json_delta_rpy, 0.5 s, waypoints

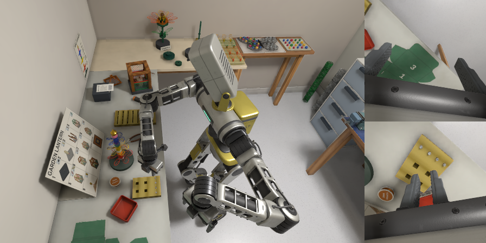R 421 85 946, 0 0 -100, -58 81 0, 19. L 335 396 1139, 0 0 -100, -33 94 0, 110. Base. Camera 513 601 1925, -27 -60 -76, -93 36 5

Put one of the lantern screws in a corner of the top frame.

{"right": {"position": {"x": -3.0, "y": 56.1, "z": -78.0}, "rotation": {"roll": 0.1, "pitch": 0.0, "yaw": 10.5}}, "left": {"position": {"x": 0.1, "y": -0.1, "z": -0.1}}}
